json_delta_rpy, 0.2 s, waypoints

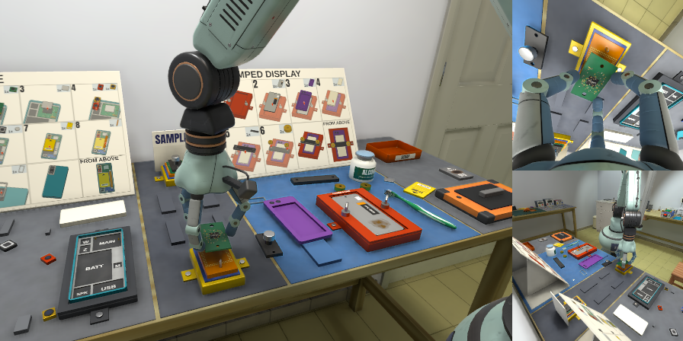R 428 -72 65, 1 -1 -100, 81 58 0, 51, tips 0 -39 146, 26 16 147, -26 16 147. Camera 210 358 393, 28 -87 -41, -95 -32 4

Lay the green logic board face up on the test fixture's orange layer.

{"arm": {"position": {"x": -7.4, "y": 16.2, "z": -3.9}, "rotation": {"roll": 0.4, "pitch": 0.4, "yaw": 4.1}, "grip": 0.25, "thumb": {"thumb_x": 0.0, "thumb_y": 5.6, "thumb_z": -0.8}, "index": {"index_x": -1.0, "index_y": -3.0, "index_z": 0.1}, "middle": {"middle_x": 2.0, "middle_y": -3.8, "middle_z": -0.9}}}
